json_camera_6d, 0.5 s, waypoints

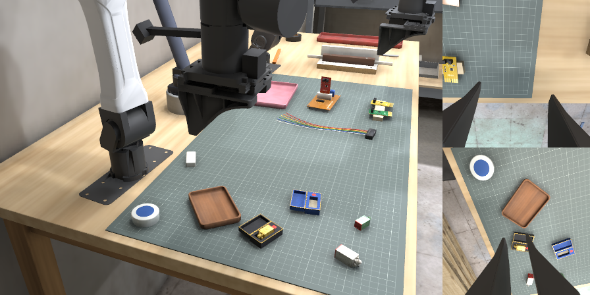R -33 -33 580, 2 86 51, 44 -47 77, 22. L 404 -252 1035, 3 85 53, 53 -46 71, 75. Camera 414, -2 -87 -49
{"right": {"position": [-0.033, -0.033, 0.580], "rotation": [-0.900, -0.210, 0.382, 0.436, -0.468, 0.769], "gripper": 0.022}, "left": {"position": [0.404, -0.252, 1.035], "rotation": [-0.850, -0.252, 0.463, 0.526, -0.463, 0.713], "gripper": 0.075}}

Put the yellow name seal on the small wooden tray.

{"right": {"position": [0.018, 0.015, 0.565], "rotation": [-0.991, 0.078, -0.105, -0.130, -0.497, 0.858], "gripper": 0.021}, "left": {"position": [0.404, -0.252, 1.035], "rotation": [-0.850, -0.252, 0.463, 0.526, -0.463, 0.713], "gripper": 0.075}}
